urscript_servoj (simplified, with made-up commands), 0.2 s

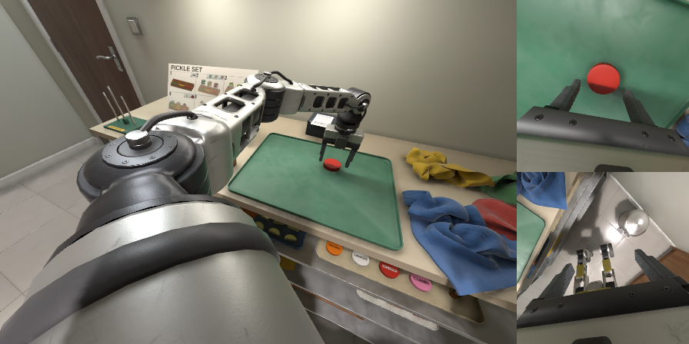R joints 133 40 -102 104 -55 98 -117, 372 -156 316, 0 0 -100, 0 -100 0, 110. L joints 87 46 -98 54 -85 81 46, 552 400 42, -1 -1 -100, 62 -78 0, 78. Torso joints 378. Base. Head 63 42. Camera 79 74 439, 34 66 -67, 89 -46 0
right: servoj([2.3175, 0.7048, -1.7789, 1.8182, -0.9582, 1.7158, -2.0438])
right: rq_move(0)
left: servoj([1.5178, 0.8051, -1.7146, 0.9495, -1.4795, 1.4105, 0.8102])
left: rq_move(74)
set_torso([0.378])
set_base([0.000, 0.000, 0.0000])
set_head([1.0913, 0.7277])

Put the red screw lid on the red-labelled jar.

left: servoj([1.5125, 0.7937, -1.7133, 0.9279, -1.4816, 1.4027, 0.8070])
set_base([0.000, 0.000, -0.0007])
set_head([1.0894, 0.7272])
